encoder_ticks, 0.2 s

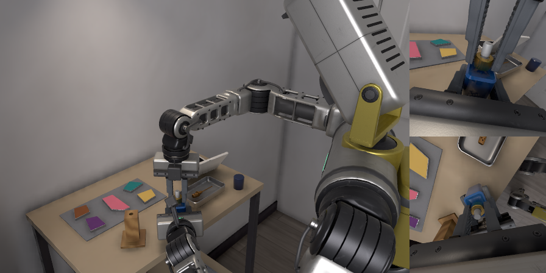R joints 93 15 -92 84 -87 88 138, 463 -16 86, 0 1 -100, -93 -37 0, 24. L joints 16 24 -38 107 62 -28 148, 470 -26 42, 53 -83 -17, -84 -54 0, 40. Torso joints 313. Base. Camera 76 648 627, 38 -82 -43, -91 -42 0
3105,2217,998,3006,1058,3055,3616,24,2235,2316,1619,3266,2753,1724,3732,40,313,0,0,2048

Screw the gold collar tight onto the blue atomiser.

3106,2217,996,3007,1059,3053,3787,0,2232,2314,1621,3268,2743,1723,3739,30,313,0,0,2048
